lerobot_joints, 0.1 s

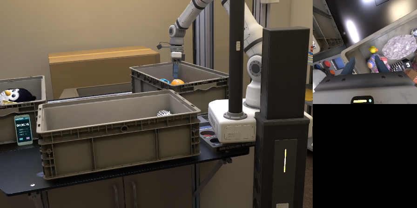R joints -36 29 102 9 51 -59, 468 334 225, -9 8 -99, 100 0 -9, 59. Torso joints 561. Base. Camera -1403 472 626, 96 -2 -28, -3 -100 -5
{"j1.pos": -36.3, "j2.pos": 29.3, "j3.pos": 101.8, "j4.pos": 9.2, "j5.pos": 50.7, "j6.pos": -59.4, "grip.pos": 54, "t1.pos": 560.6, "forward.pos": 0.0, "left.pos": 0.0, "turn_left.pos": 0.0}

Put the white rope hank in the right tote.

{"j1.pos": -41.0, "j2.pos": 27.2, "j3.pos": 102.6, "j4.pos": 2.3, "j5.pos": 53.7, "j6.pos": -43.5, "grip.pos": 63, "t1.pos": 560.5, "forward.pos": 0.1, "left.pos": 0.1, "turn_left.pos": 0.0}
